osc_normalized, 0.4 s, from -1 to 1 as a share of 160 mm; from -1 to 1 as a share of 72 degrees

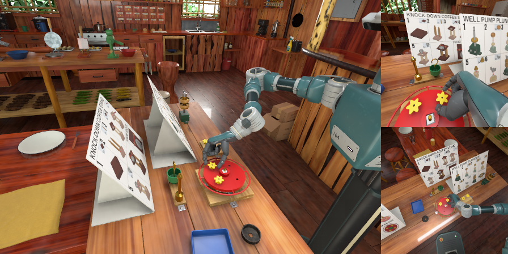R 518 -6 82, 17 52 -84, 96 -28 2, 22, tips 16 21 124, 15 72 125, 7 45 63, -10 43 56, -22 42 51. Base. Camera 587 576 593, 3 -85 -52, -100 -6 4

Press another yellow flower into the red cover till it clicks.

[0.006, 0.009, 0.061, -0.086, 0.027, -0.006, 0.70, -0.001, 0.029, 0.000, 0.000, -0.028, 0.000, 0.000, -0.006, 0.076, 0.001, -0.020, 0.063, 0.002, -0.014, 0.052, 0.000, 0.000, 0.000]
